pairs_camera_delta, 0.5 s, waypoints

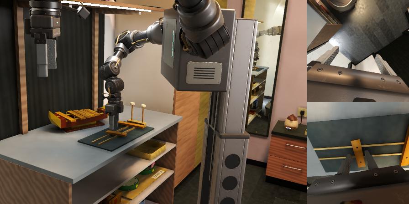R -200 121 1648, -5 97 24, 35 -21 91, 41. L -253 -83 779, -5 97 24, 13 25 -96, 110. Base. Camera 588, 5 -97 -24

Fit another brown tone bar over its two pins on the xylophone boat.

R: position x=-1 y=+23 z=+6 | L: position x=+0 y=+0 z=+1 | base forward=+0 left=+0 turn_left=+0.0
